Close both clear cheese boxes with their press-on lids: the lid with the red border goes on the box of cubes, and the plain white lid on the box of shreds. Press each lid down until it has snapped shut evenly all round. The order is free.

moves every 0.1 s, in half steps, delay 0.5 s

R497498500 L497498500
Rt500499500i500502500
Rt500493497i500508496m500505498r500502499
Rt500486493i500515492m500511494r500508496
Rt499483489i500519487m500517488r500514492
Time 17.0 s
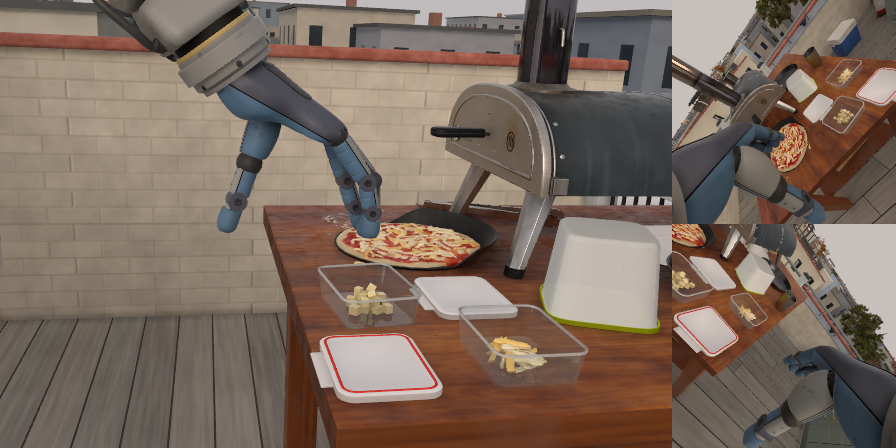C515 R494533372500600500599500517080t513490603i518589604m503590605r489590602e411430365 L464507483500600500401500483081t513510603i518411604m503411605r489410602e379426438

Rt500485488i500515489m500513490r500515490
Rt499491492i500509492m500509493
Rt501496495i500504495m500506495r500506495
Rr500505495
hold
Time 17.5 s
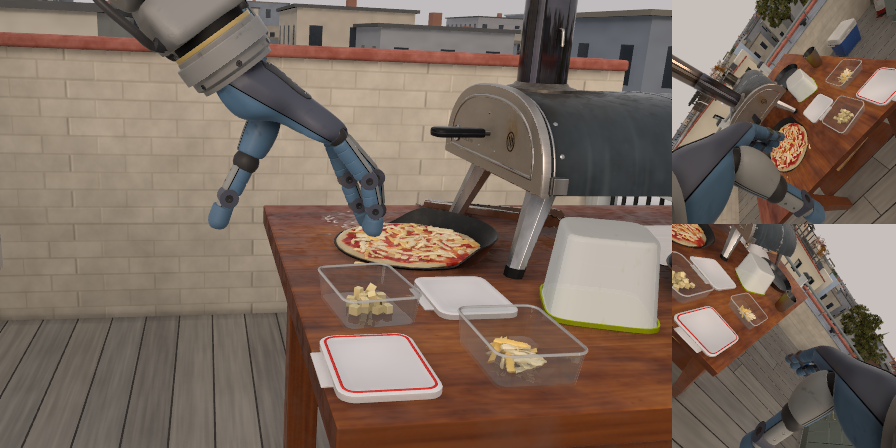C515 R494533372500600500599500517080t513481599i518597601m503597602r489595600e411429365 L464507483500600500401500483081t513510603i518411604m503411605r489410602e379426438

R500502506
R505508515t500500501i500500501m500499501r500501500
R512518529m500499501r500500501
R519528545501500498500t500501501i500499501r500499501
R528536560t500502501i500498501e561524460
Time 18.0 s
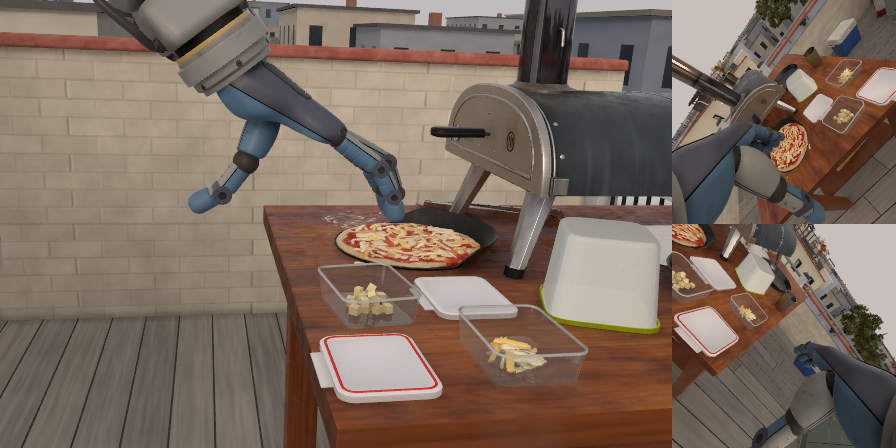C515 R494533372500600500599500517080t513469589i518609590m503610591r489609589e411429365 L464507483500600500401500483081t513510603i518411604m503411605r489410602e379426438

R533542573504500498500t500505504i500497502m500498501r500498501
R534546581t500502501i500498501m500499500
R537546584t500505504i500496503m500498501r500498502
R537546584501500498500t500499499i500500501m500501500
R536548581503500497500t500504503i500497502m500499501r500498502e582556512
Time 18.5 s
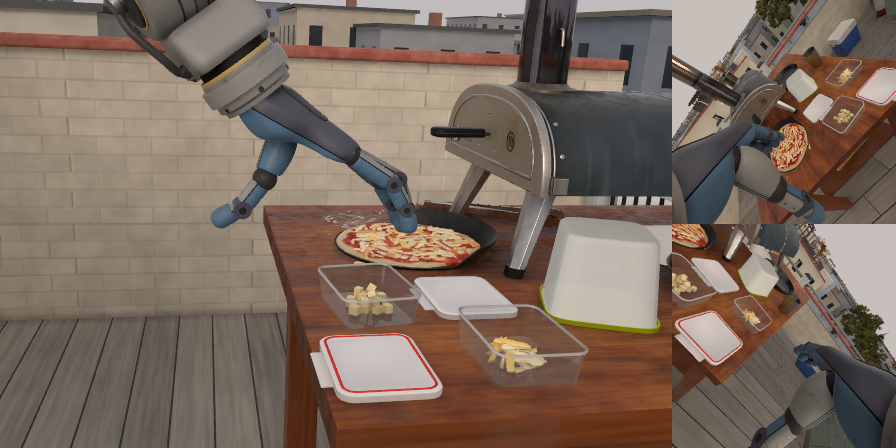C515 R499539382500600500599500517080t513470590i518609591m503610592r489610589e420433360 L464507483500600500401500483081t513510603i518411604m503411605r489410602e379426438

R536552578504500498500t499499500i500500501m500498502e581562513
R533558575t499503502i500496502m500499501e577566521
R526566562501500498500t500508505i500493504m500497502
R519572542t500499499i500501499m500499501
R509574523
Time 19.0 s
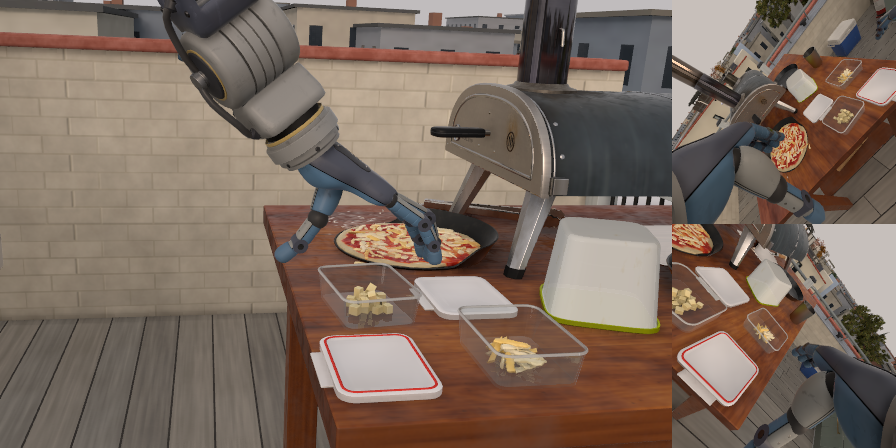C515 R509552404501600503599499517080t513473593i518606593m503609592r489608591e442445360 L464507483500600500401500483081t513510603i518411604m503411605r489410602e379426438

R502572510
R500558503e536556489
R499538502e525540489
R498520499e512522495
Re504508498
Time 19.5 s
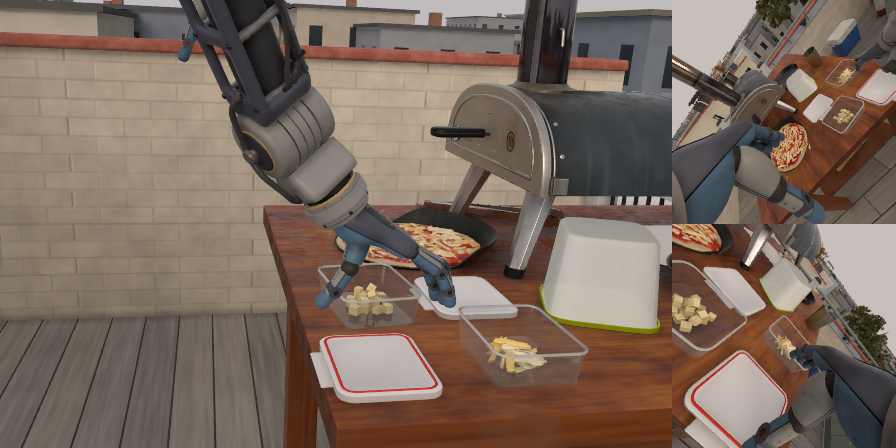C515 R516569418501600504599498517080t513477596i518602595m503606594r489607592e458460365 L464507483500600500401500483081t513510603i518411604m503411605r489410602e379426438

hold
hold
R497498500
hold
hold
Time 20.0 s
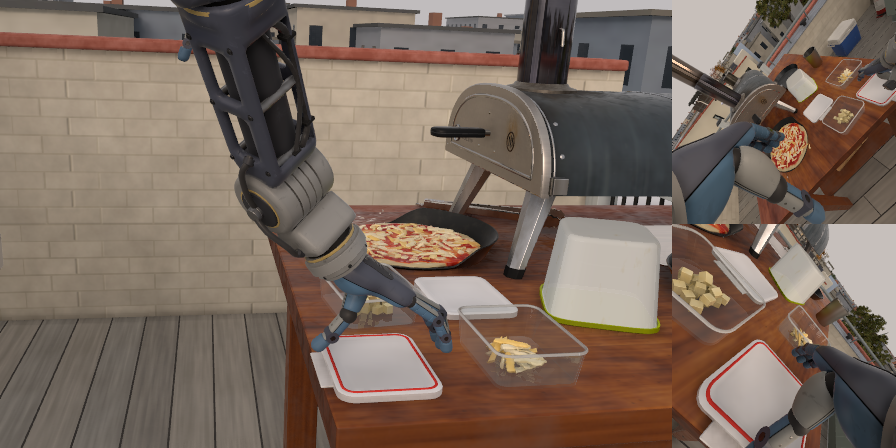C515 R516581419501600504599498517080t513474593i518606593m503606594r489607592e466472364 L464507483500600500401500483081t513510603i518411604m503411605r489410602e379426438

R496496499
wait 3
R497502500
R498506499
R498508499
R498508499
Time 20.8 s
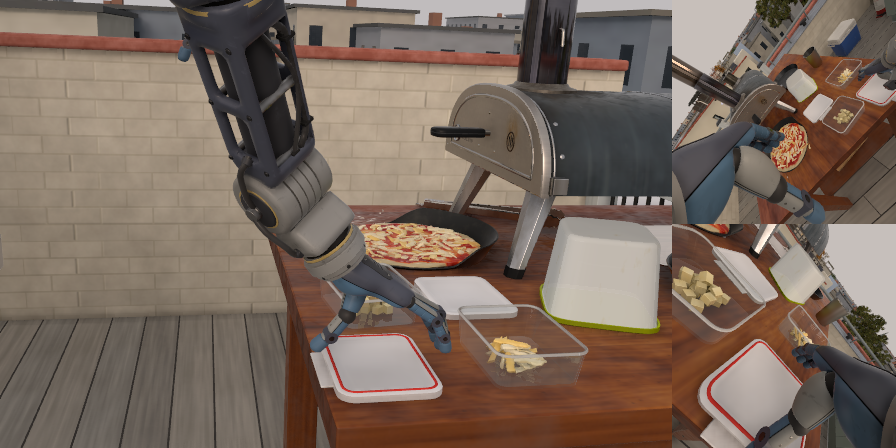C515 R516580419501600504599498517080t513474593i518606593m503606594r489607592e466472364 L464507483500600500401500483081t513510603i518411604m503411605r489410602e379427438

R497510500
R497510500
R498510499
R498508499
R498508499
R500510500
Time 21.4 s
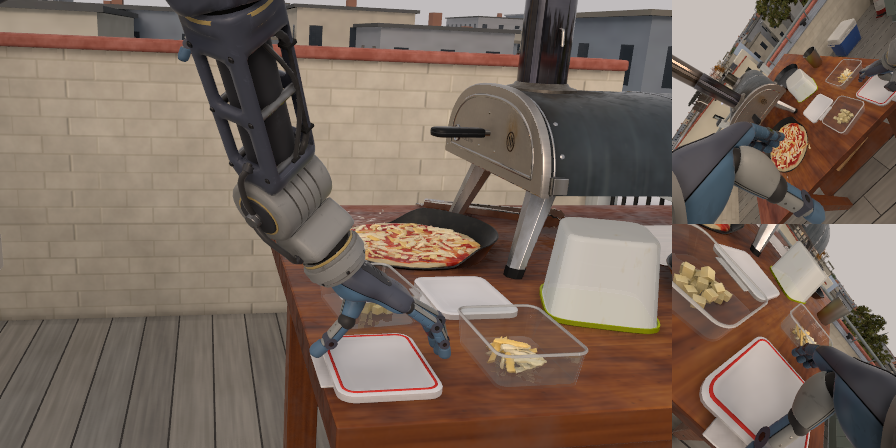C515 R516582418501600504599498517080t513474593i518606593m503606594r489607592e467473363 L464507483500600500401500483081t513510603i518411604m503411605r489410602e379427438

R498510499
R498498499t500501501
Rt500502502
hold
R497500500
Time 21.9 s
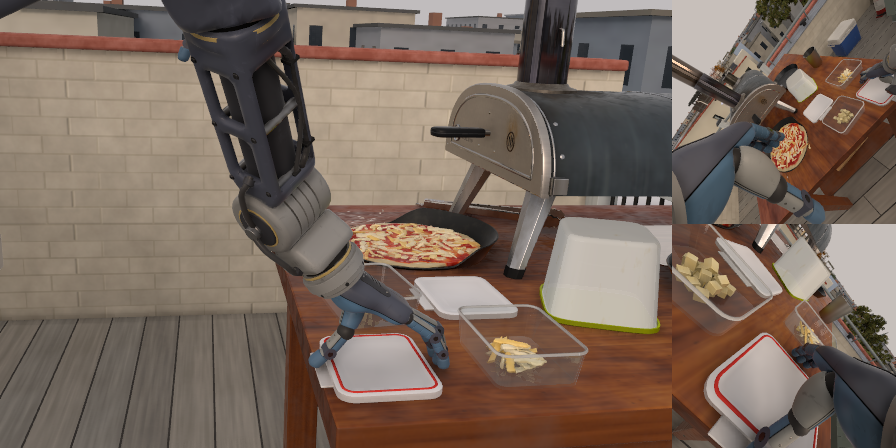C515 R516585418501600504599498517080t513473593i518606593m503606594r489607592e468476363 L464507483500600500401500483081t513510603i518411604m503411605r489410602e379427438

hold
Rt500502501
Rt500502502i500499501m500499501r500498501
Rt500508506i500488508m500488508r500488508
Rt500512508
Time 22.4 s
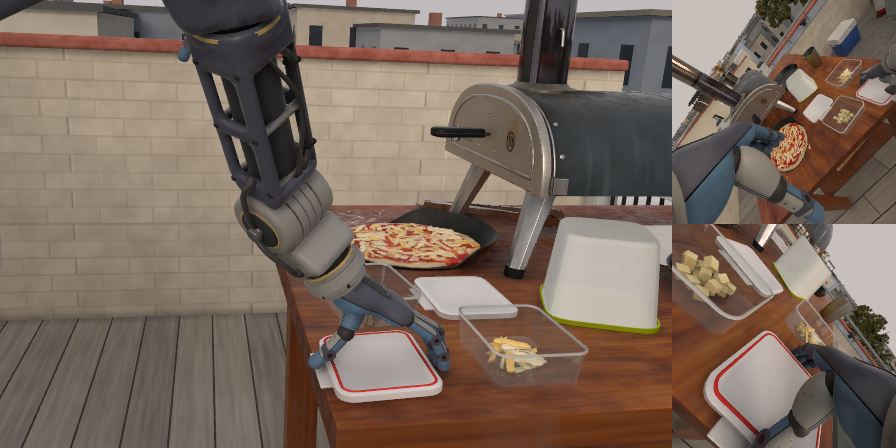C515 R516586419501600504599499517080t513472593i518606593m503606594r489607592e468476364 L464507483500600500401500483081t513510603i518411604m503411605r489410602e379427438

Rt500510507i500497502m500498502r500495503
Rt500504502m500499499r500499500
Rt500506502i500500499m500499498
hold
Rt500508504i500496502m500497502r500499500
R498504499m500497502r500499500
hold
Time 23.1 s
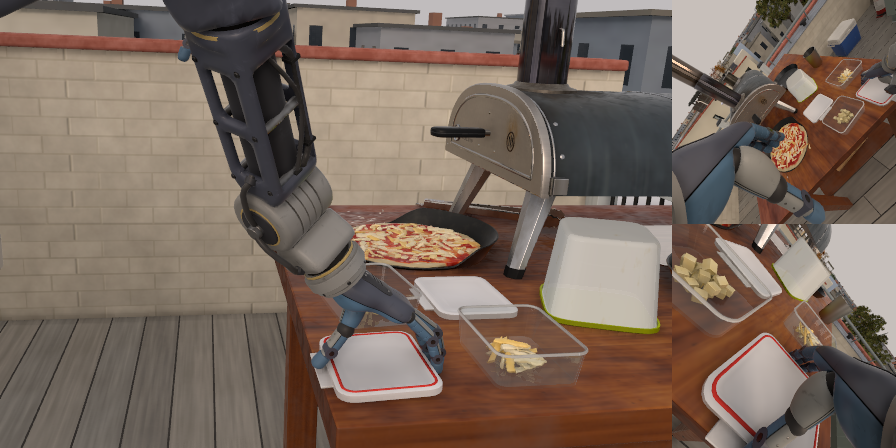C515 R516585419501600504599498517080t512475596i518599598m503603599r489598598e468476364 L464507483500600500401500483081t513510603i518411604m503411605r489410602e379427438

Rt500508503i500496502r501500500
hold
R498504499
R498502499t500506503
Rr499500500
hold
R498502499
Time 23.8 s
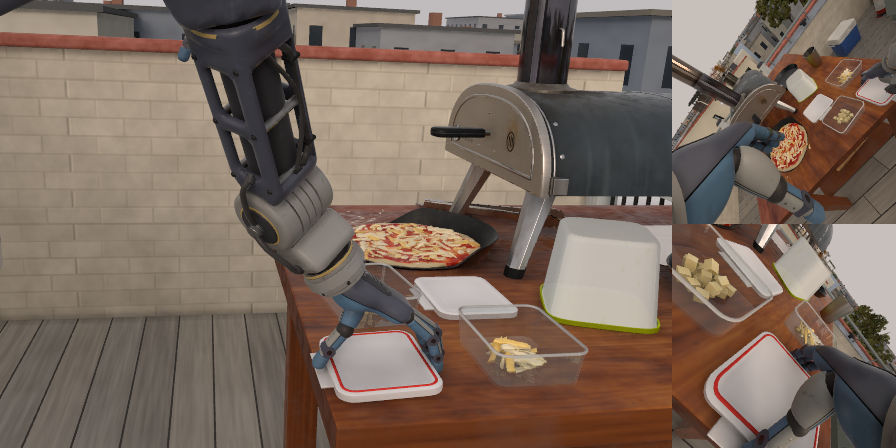C515 R516585419500600504599499517080t513478596i518600598m503601598r490600596e468475364 L464507483500600500401500483081t513510603i518411604m503411605r489410602e379427438

R498500499
R498498499r501500500
R498496499
R498494499
R498492499
R498484499
R497470500
R497454500
R499438502
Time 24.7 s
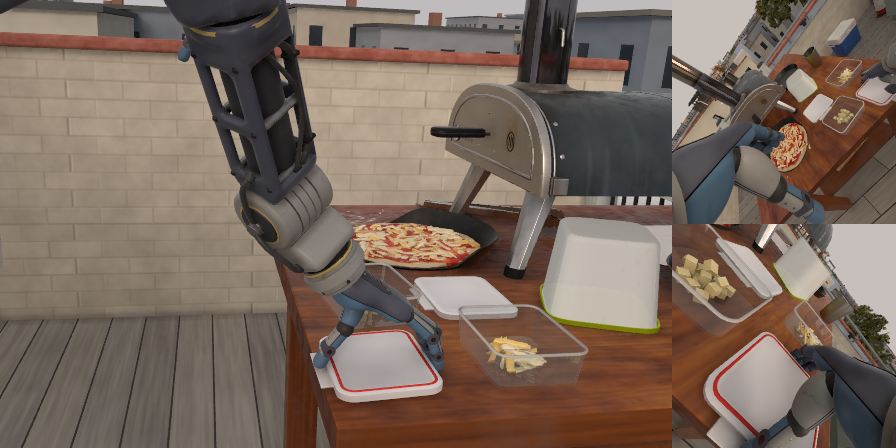C515 R516584419501600504599499517080t513479597i518600598m503600599r490600596e467475364 L464507483500600500401500483081t513510603i518411604m503411605r489410602e379427438

R498432512e467450511
R497436529500498500500
R497454553500494503500t500503501i500495502r499500500
R498476580499492504500
R496492594499492504500
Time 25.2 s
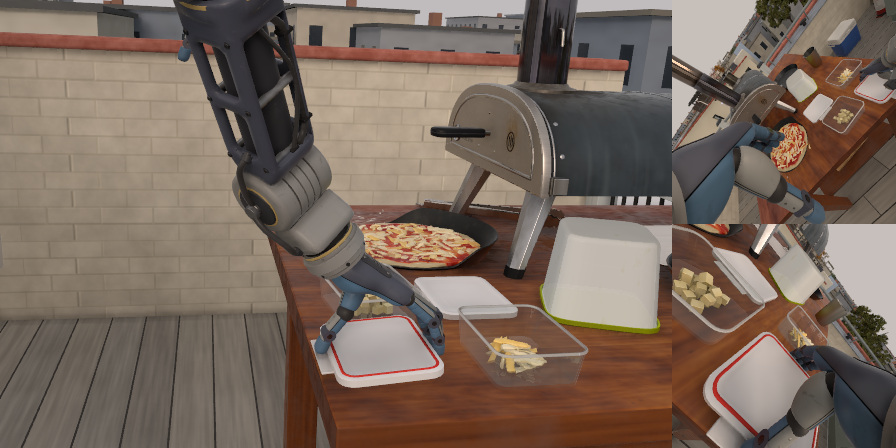C515 R516578418501600504599498517080t512479597i518600598m503600599r490600596e464470364 L464507483500600500401500483081t513510603i518411604m503411605r489410602e379427438

R495496598499492504500e512524557
R497498597499492504500e514530551
R495498595499492504500e514534551
R494508581499492504500
R496522560500494503500
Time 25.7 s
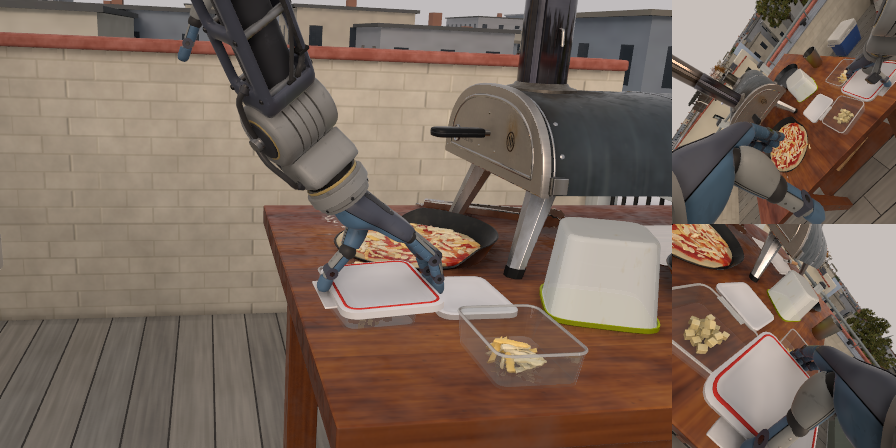C515 R516565429499600504598500520080t513479597i518599598m503600599r489600596e458461373 L464507483500600500401500483081t513510603i518411604m503411605r489410602e379427438

R498530533
R498526512
R499516502
R498506499
hold
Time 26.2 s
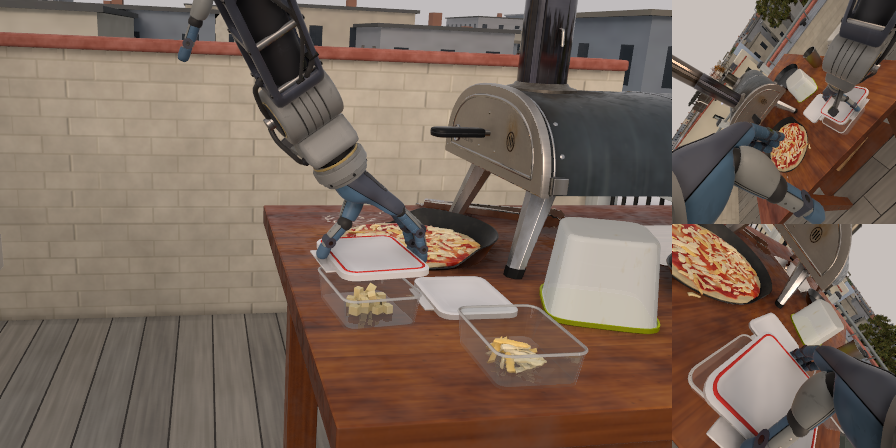C515 R514566455494600502596505527080t513480597i518599598m503600599r489600596e461468387 L464507483500600500401500483081t513510603i518411604m503411605r489410602e379427438

hold
hold
hold
hold
R498496499
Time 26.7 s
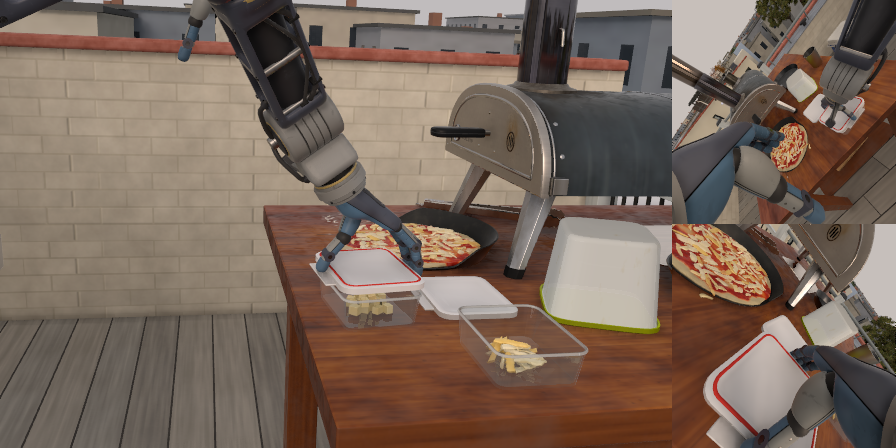C515 R515572459494600503596505529080t513480597i518599598m503600599r489600596e463473391 L464507483500600500401500483081t513510603i518411604m503411605r489410602e379427438

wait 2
R498500499
R498504499497500500500
R498508499496500499500
R498510499t499502501i500494503
R498510499
R498508499
R498506499
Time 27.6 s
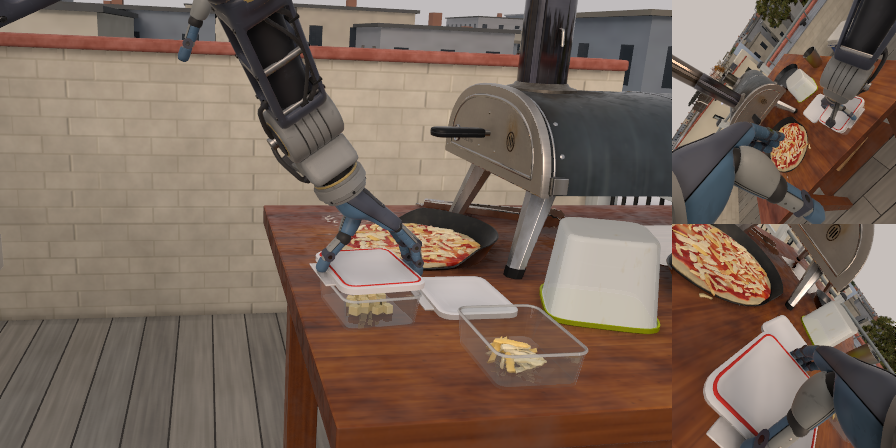C515 R515572459494600502596505529080t513480597i518599598m503600599r489600596e463474392 L464507483500600500401500483081t513510603i518411604m503411605r489410602e379427438

R498504499
R498504499
hold
hold
Rt500501500i499496501
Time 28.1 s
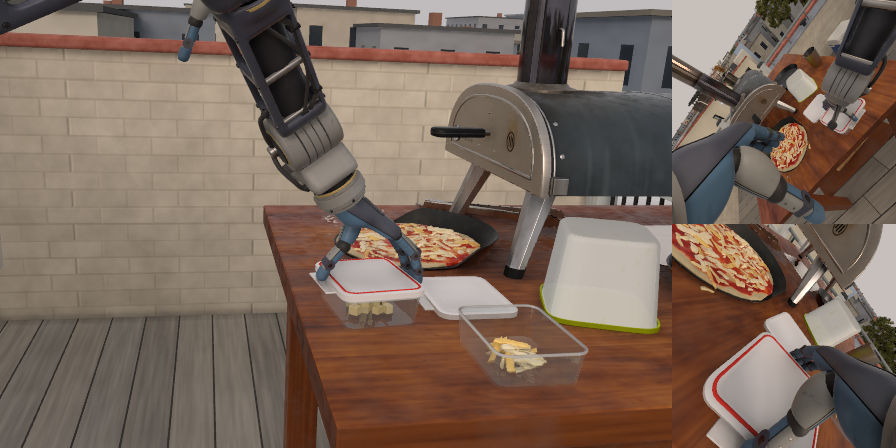C515 R515575459494600501596505528080t512479597i518599598m503600599r489600596e464475393 L464507483500600500401500483081t513510603i518411604m503411605r489410602e379427438

Ri500499501m501500500
Rt499499499i500501499m500501499r500501499
Rt498496498i500503498m500503498r500504497
Rt499496498i500503498m500504497r500504497
Rt500497498m500503498
hold
Ri500501499
R497496500t501500500r500501500
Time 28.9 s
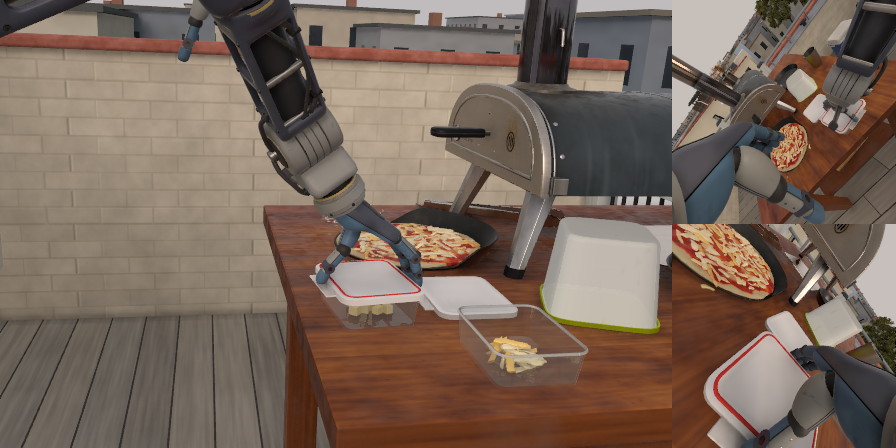C515 R515576459494600501596505529080t512479597i518601597m504600598r489600596e464476393 L464507483500600500401500483081t513510603i518411604m503411605r489410602e379427438

R497488500m500501500
R498480499t501503502i500495503m500496503r500496503
R498472499507500495500t500504503r500494504
R496466499515500492500t500507505i500490507m500490507r500489507
R496474499511500493500t500510506i500489507m500488507r500488507
R497484500i500489507m500488506r500488505
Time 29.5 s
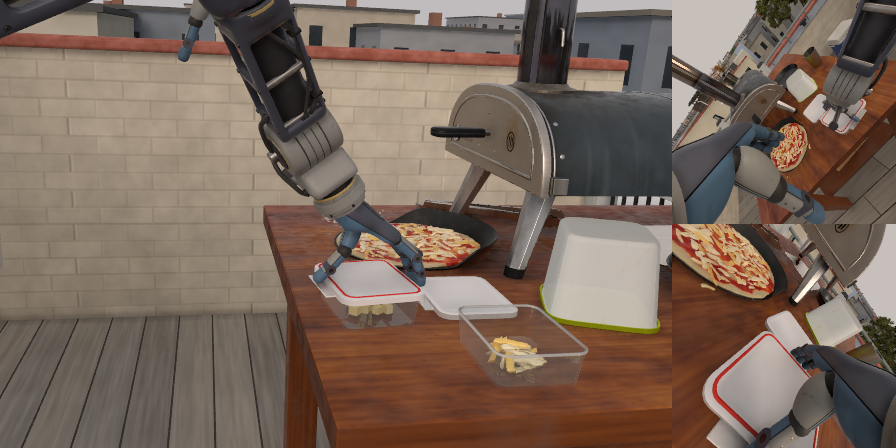C515 R515576459494600501596505528080t512475594i518604595m504604596r489604593e464476393 L464507483500600500401500483081t513510603i518411604m503411605r489410602e379427438

R497492500t500506504i500491504m500489503r500490503
Rt500497499m500496501r500496501
Rt500490494i500496501m500496500r500497500
Rt500507502i500497501
Rt500511504i500499500
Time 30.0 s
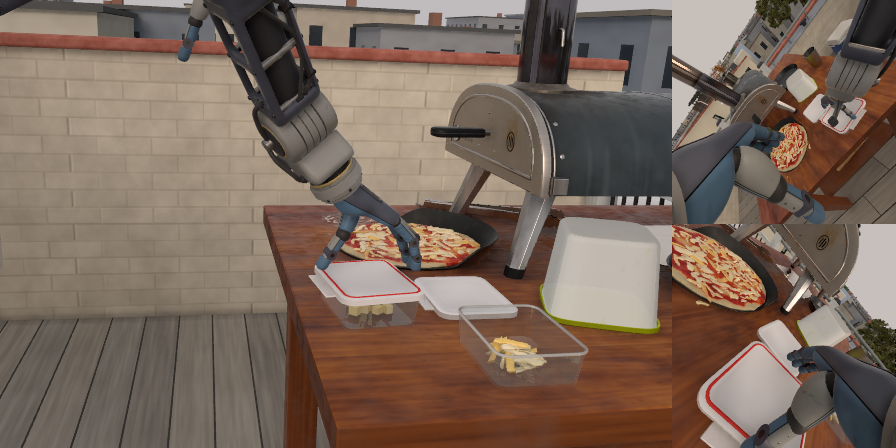C515 R515570459499600507596499529080t512481599i518595601m504595602r489595600e462471391 L464507483500600500401500483081t513510603i518411604m503411605r489410602e379427438

R498500499t500513506
R498504499t500512504i499500500m500497500
R498506499t501520503i500494501m500494500
R497506500t500502501i500504499m500499500
R497508500t500508501i500498500m500498500
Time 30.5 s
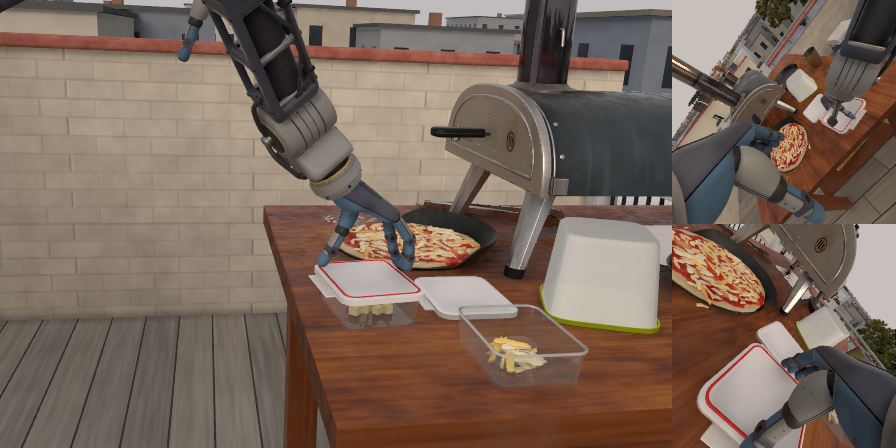C515 R514569459499600507596499529080t512481599i518583606m504585605r489585602e462470390 L464507483500600500401500483081t513510603i518411604m503411605r489410602e379427438

R498510499t500490498i500505498m500504500
R498510499t500493498i500503499
R498510499t500492498
R496512499t500494498m500505500
R496514499t500495499m499506501
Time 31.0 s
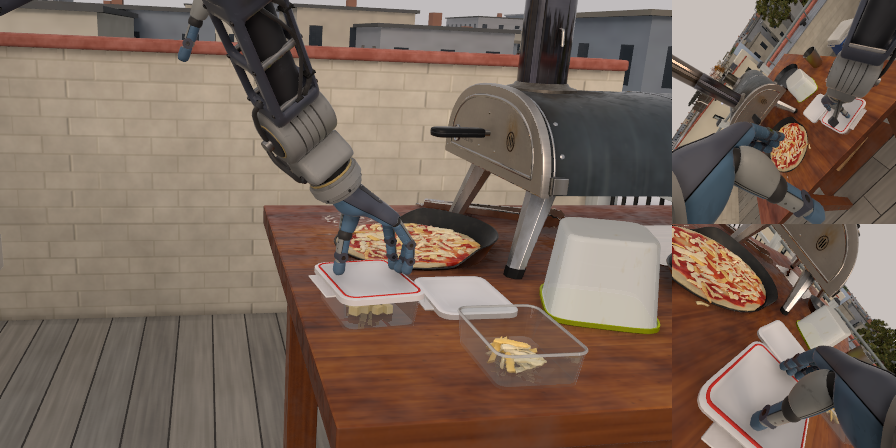C515 R514570459499600507596499529062t513504607i517578607m504580605r489585602e462471391 L464507483500600500401500483081t513510603i518411604m503411605r489410602e379427438

Rm499507501
R497516497m500508501
R495518496m500509501
R495518496m500510501
R495520496t501500499m500511501
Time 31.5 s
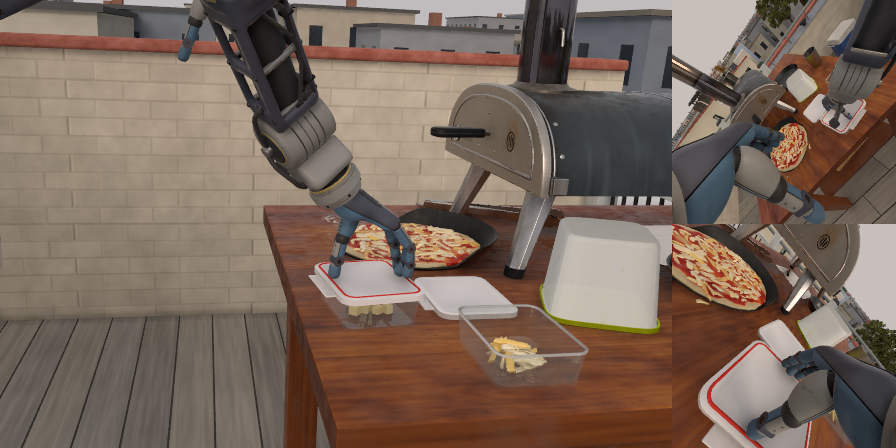C515 R515571459500600507596498528074t512496605i518584606m504580604r489585602e463472391 L464507483500600500401500483081t513510603i518411604m503411605r489410602e379427438

Rm500512501
Rm500513501
Rt501501500m500514501
Rt501502501
R497520497m500515501
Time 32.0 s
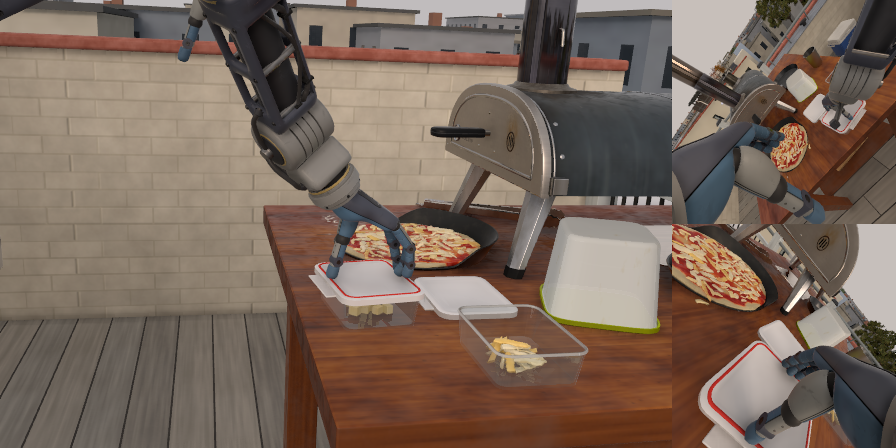C515 R515572459501600508596497528076t512493604i518584606m503580604r489585602e463472391 L464507483500600500401500483081t513510603i518411604m503411605r489410602e379427438

Rt501502501m500515500
Rm500516500
R495518496500498506500t501498500i500503499m500516498r500503500
R495508496m500516498
R497494497t501494498i500506498m500516496r500506500
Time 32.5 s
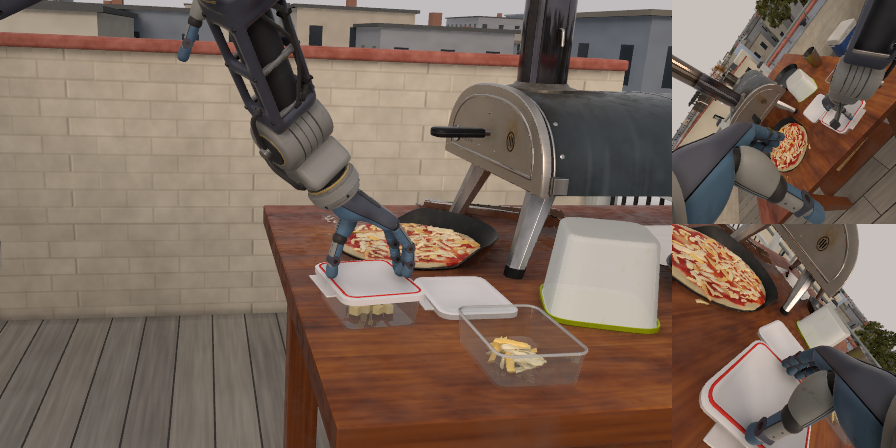C515 R515571459501600507596497528076t512493604i518584606m503581605r489585602e463472392 L464507483500600500401500483081t513510603i518411604m503411605r489410602e379427438

R502468501t499484494i500511495m500512493r500511496
R515444507t499491497i500504498m500495500r500504499
R543450518498504499500t499491495i500509494m500500497r500507496e504504501
R572470527498508499500t500497498i500504498m500494500
R588488533498510499500t500494496i500509495m500502496r500508494
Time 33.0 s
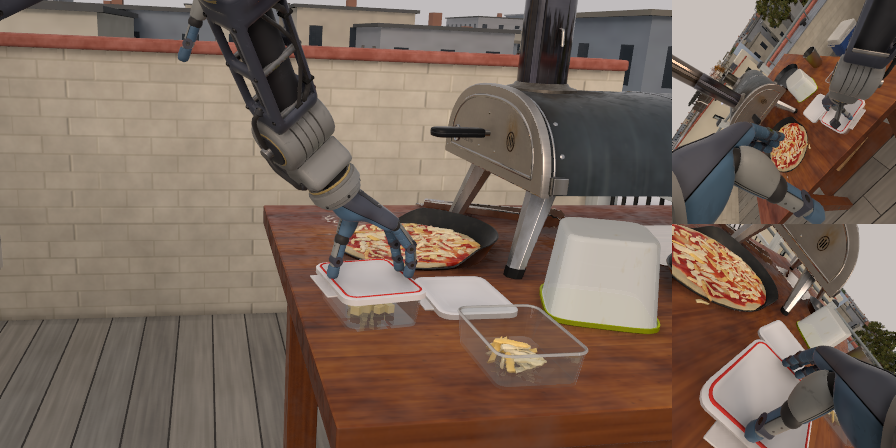C515 R515572459500600508596498529080t514494604i518586605m503597605r489587602e463472391 L464508483500600500401500483081t513510603i518411604m503411605r489410602e379427438

R592496536497510497500t500498498i500503498m500499498r500504497
R589502534497510497500t499494495i500506495m500505495r500507495
R583506531497510497500t499497498i500503498m500503498r500503498
R566528524t500496497i500505497m500505497r500504497
R545554518500504497500
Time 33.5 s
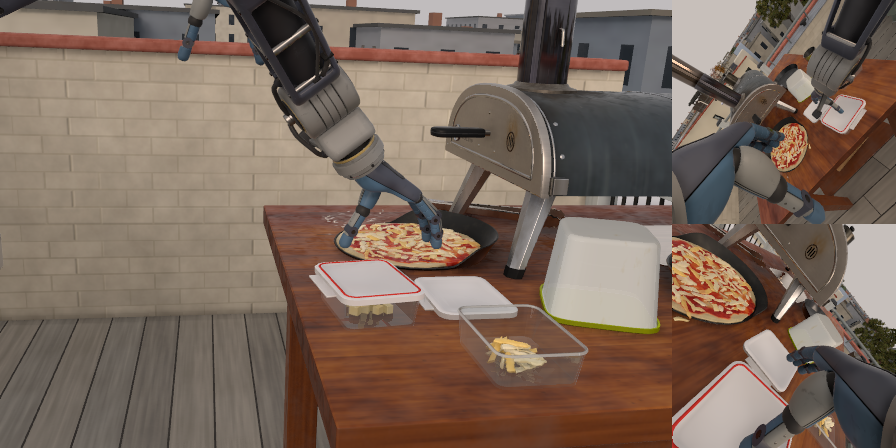C515 R524562463499600507596499526080t513481599i518597600m503601600r489597598e463473392 L464507483500600500401500483081t513510603i518411604m503411605r489410602e379426438

R525568508
R507568504t500499499
R500552500
R498534499
R498516499
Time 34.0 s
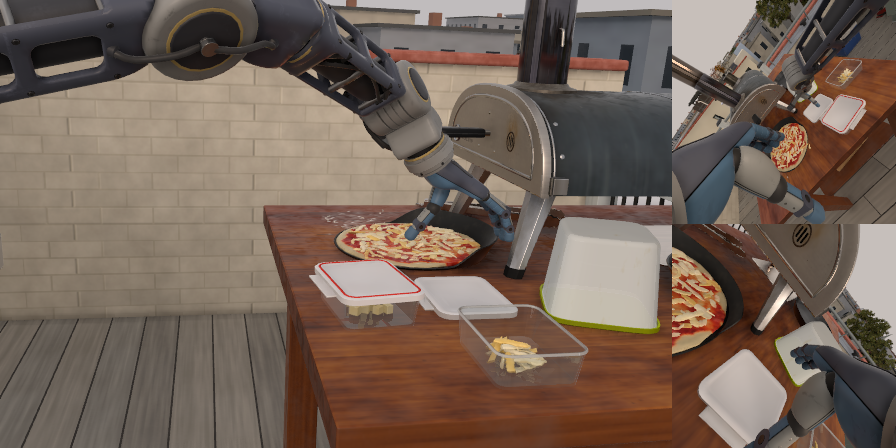C515 R548567472500600504598499518080t512474595i518604595m503605596r489605593e468502406 L464507483500600500401500483081t513510603i518411604m503411605r489410602e379426438

hold
hold
hold
R498502499
R498506499
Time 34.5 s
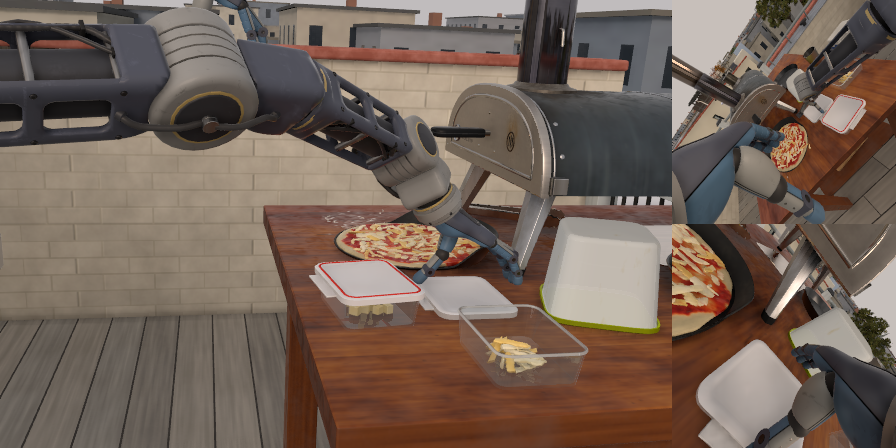C515 R550580472501600504598498517080t513473594i518605594m503606595r489606592e468511409 L464507483500600500401500483081t513510603i518411604m503411605r489410602e379426438

R498508499
R498508499
R497508497
R497510497
R498510499
R497510500
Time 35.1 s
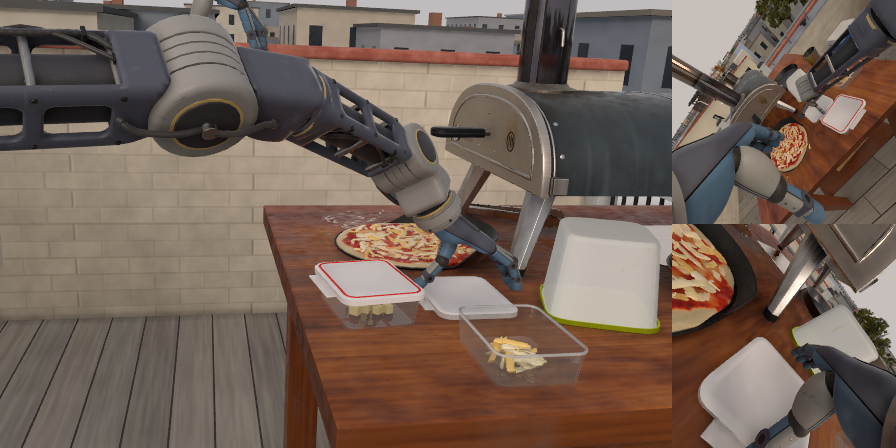C515 R550582473501600504598498517080t513473593i518605594m503606595r489606592e468512409 L464507483500600500401500483081t513510603i518411604m503411605r489410602e379426438

R497510500
R497512500
R497496500
hold
R498498499
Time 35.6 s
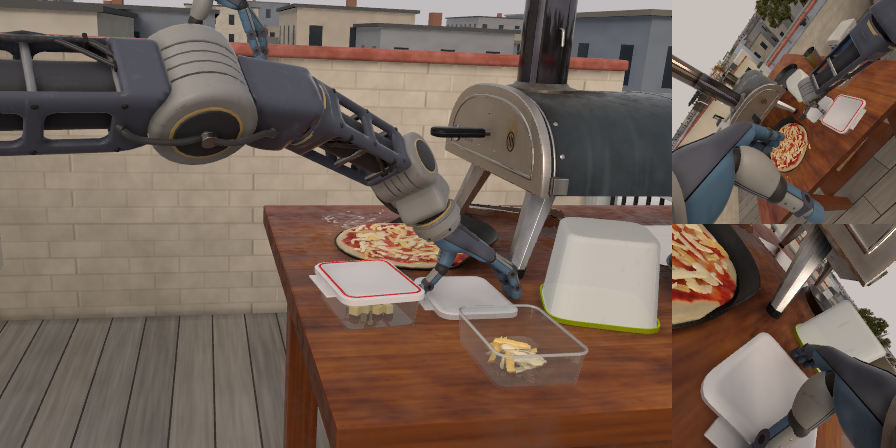C515 R550585472501600504598498517080t513473593i518605594m503606595r489606592e468514409 L464507483500600500401500483081t513510603i518411604m503411605r489410602e379426438

Rt501501500
hold
hold
Rt500506505i500493505m500490507r501491507
Rt500511507m500488508r501489508
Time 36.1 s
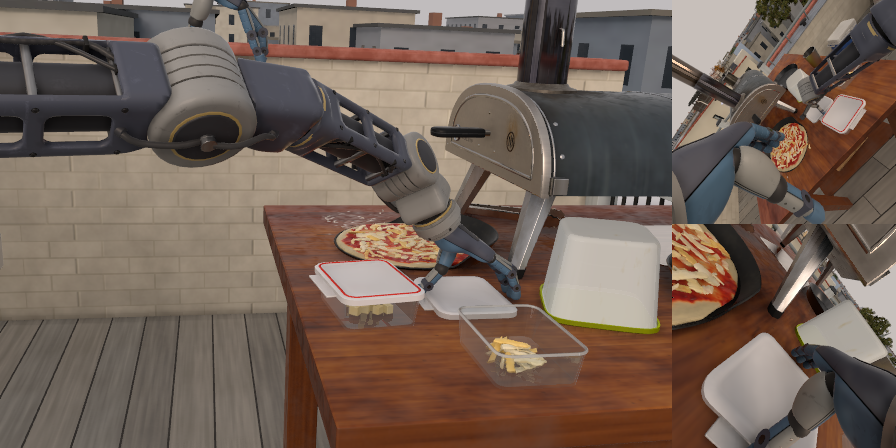C515 R550585473501600504598499517080t512473593i518605594m503606595r489606592e468515410 L464507483500600500401500483081t513510603i518411604m503411605r489410602e379426438

Ri500492505m500494504r500495504
Rt500500501i500496502m500493504r500497501
Rt500499499i500496502m500497500r500497501
Rt500503501i500494502m500496500r500497501
Rt500505502i500494502m500496500
